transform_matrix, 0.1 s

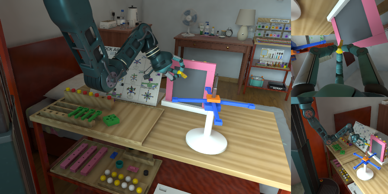R 570 159 1028, 84 6 -54, 36 68 64, 14, tips 0 -15 151, 13 7 151, -14 8 152. Base. Camera 0 -605 1340, 43 80 -42, 89 -46 3
matrix: -0.404 0.361 0.841 0.570 0.735 0.675 0.063 0.159 -0.545 0.643 -0.538 1.028; gripper: 0.014; thumb: 0.000 -0.015 0.151; index: 0.013 0.007 0.151; middle: -0.014 0.008 0.152
base: 0.000 0.000 0.000

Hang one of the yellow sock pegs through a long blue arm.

matrix: -0.545 0.295 0.785 0.614 0.444 0.896 -0.028 0.114 -0.711 0.333 -0.619 1.037; gripper: 0.000; thumb: 0.000 -0.004 0.146; index: -0.003 -0.001 0.141; middle: 0.003 -0.002 0.142
